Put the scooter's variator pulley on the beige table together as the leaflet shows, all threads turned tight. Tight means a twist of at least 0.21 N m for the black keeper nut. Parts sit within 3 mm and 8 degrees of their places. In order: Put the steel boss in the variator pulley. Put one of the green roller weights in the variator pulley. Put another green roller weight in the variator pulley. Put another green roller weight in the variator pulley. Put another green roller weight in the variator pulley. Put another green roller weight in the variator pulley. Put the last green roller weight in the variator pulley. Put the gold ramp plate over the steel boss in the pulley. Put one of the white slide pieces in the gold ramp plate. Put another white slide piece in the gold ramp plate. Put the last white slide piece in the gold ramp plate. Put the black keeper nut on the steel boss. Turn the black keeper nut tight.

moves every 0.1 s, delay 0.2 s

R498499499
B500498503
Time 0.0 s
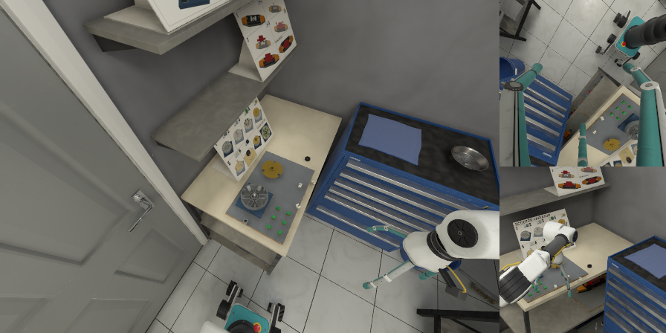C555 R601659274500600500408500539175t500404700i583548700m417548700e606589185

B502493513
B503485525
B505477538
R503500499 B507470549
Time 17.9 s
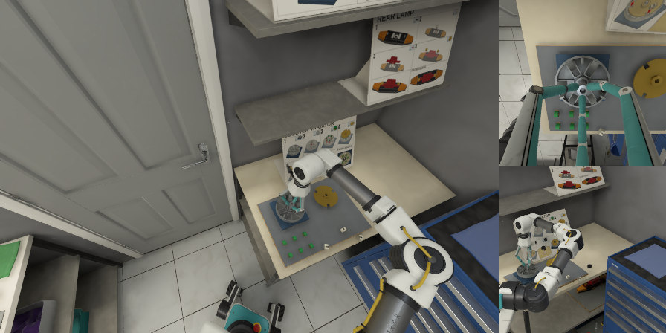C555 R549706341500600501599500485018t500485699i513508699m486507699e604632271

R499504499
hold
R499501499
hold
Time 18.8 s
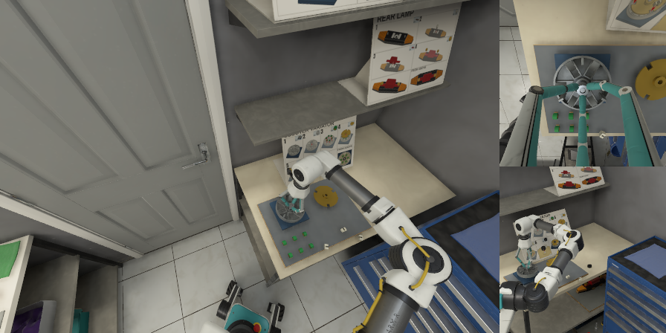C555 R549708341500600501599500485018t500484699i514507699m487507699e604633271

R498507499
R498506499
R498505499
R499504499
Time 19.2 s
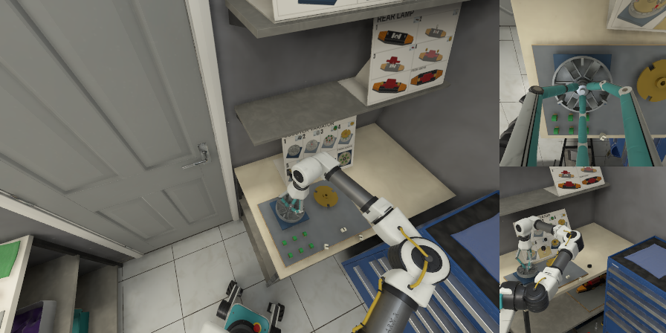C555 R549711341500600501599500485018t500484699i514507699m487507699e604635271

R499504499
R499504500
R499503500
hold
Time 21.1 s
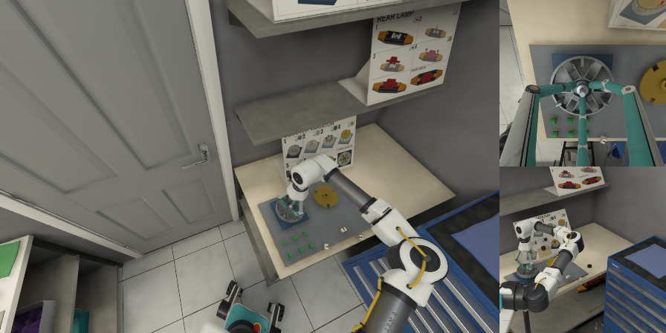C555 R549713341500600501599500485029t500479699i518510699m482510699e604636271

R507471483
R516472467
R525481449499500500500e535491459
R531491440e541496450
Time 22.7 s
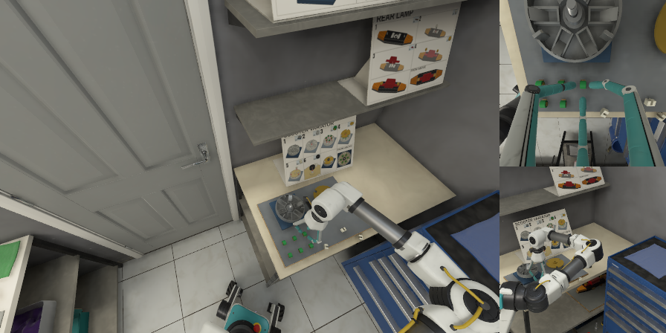C555 R563717314500600500599500485031t500478699i519511699m481511699e623637249

R500517501t500506498i491495497m508495497
R499516500t500501500i499499500m501500500
R499511499t500503499i496498499m504498499
Rt500498501i504502502m497502502
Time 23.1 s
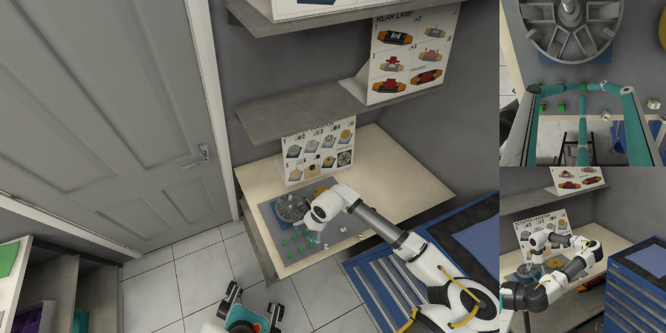C555 R563722314500600499599500483019t500482698i513507698m486508697e623640249

hold
Ri504502501
hold
hold
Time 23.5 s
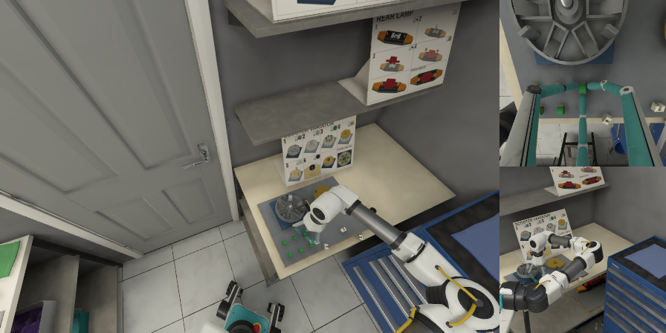C555 R563724314500600500599500483026t500480699i517509699m484510699e623640249

Rt500504500i496498500m504497500
hold
Rt500504500i496498500m504497500
Rt500504500i496498500m504498500
Rt500504500i496498500m504498500
Rt500501500i498498499m502499499
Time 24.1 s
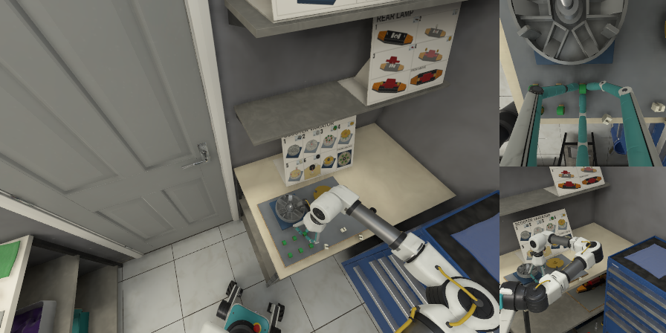C555 R563724314500600500599500483017t500485699i513508699m488507699e623640249

Rt500505498i493495497m507496497
Rt500509497i488492495m512493495
R498494500t500509496m512493495
R498486500t500509497i488492495
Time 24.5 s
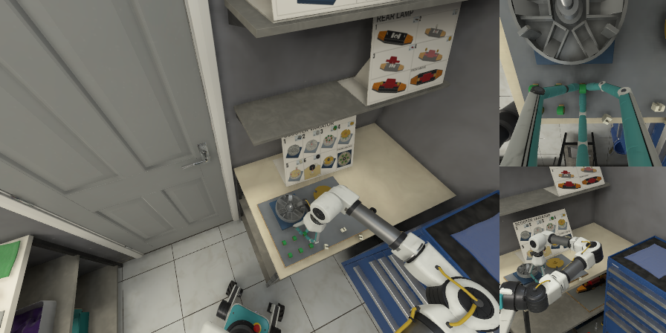C555 R563723314500600500599500483014t500486699i512507699m489506699e623640249

R498473501
R498460502501499499500i487492495e498482496
R496451507502494498500t500509497e494477500
R492448515504488496500m511493495e488474507
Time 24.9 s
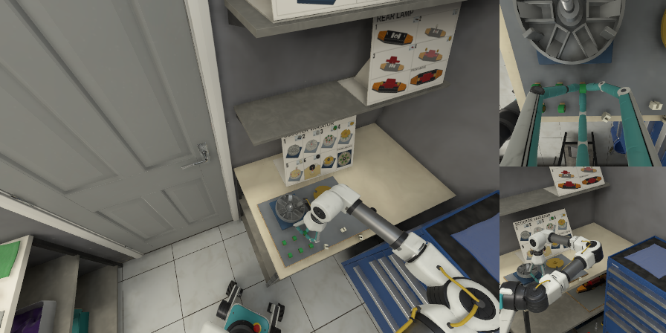C555 R563719314500600500599500483012t500487699i511507699m490506699e623638249

R487455527505479494500
R481469539507470491500i488491494
R479488545508465489500
R480505544508466488500
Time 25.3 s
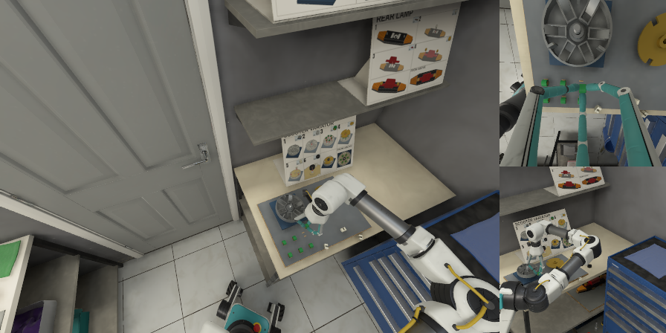C555 R561705321504600504600496497012t500487699i511507699m490505699e618631254

R484516534506474490500
R490522521504483493500
R495520511
R497513504
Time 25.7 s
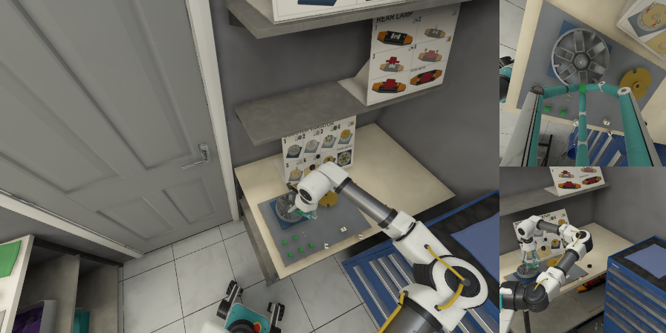C555 R557706334512598514594484530012t500486699i511507699m490505699e611631263

hold
hold
hold
hold
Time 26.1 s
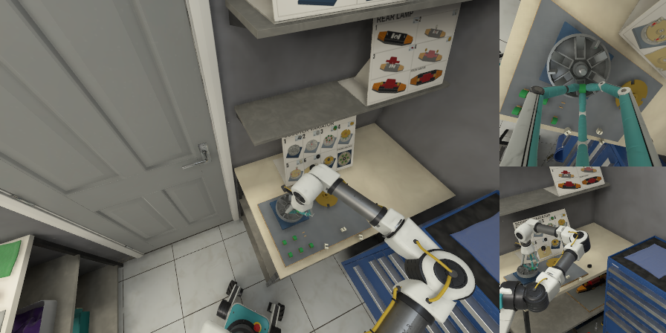C555 R556710336514598516592482535012t500486699i511507699m490505699e611632264

R499501500500499500500
R499503500i489490495m511494496
R499504500500499499500
R499504500
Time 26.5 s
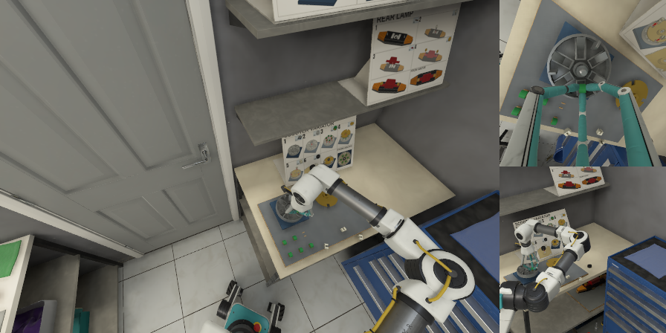C555 R556711336513598516592482535012t500486699i511506699m490505699e611633264

R497502498
R496501497
R497501497499500501500
R498501498498500502500
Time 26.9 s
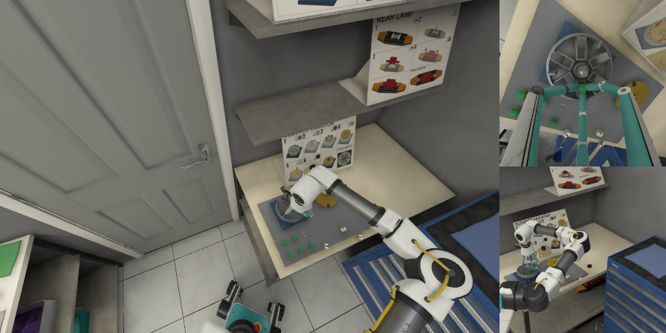C555 R556712336514598516592481536012t500486699i511506699m491505699e611633264

R500501501494500505500
R502502504490500508500e500510504
R503502505488500509500
R503501505488500510500
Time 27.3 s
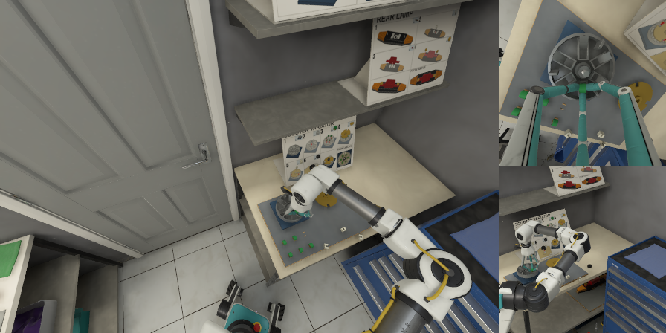C555 R556713336510599511592487536012t500486699i511506699m491505699e611635265

R502500503491500507500
hold
hold
hold
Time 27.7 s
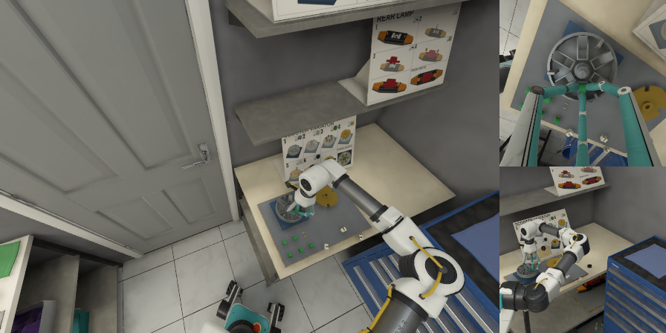C555 R556713336501600500593499537012t500486699i512506699m491505699e610637266

hold
Rt500508497i491493496m507496497
Rt500503499i497498499m503499499
Rt500499500i501500500m499500500
Rt500499500i501500500m499500500
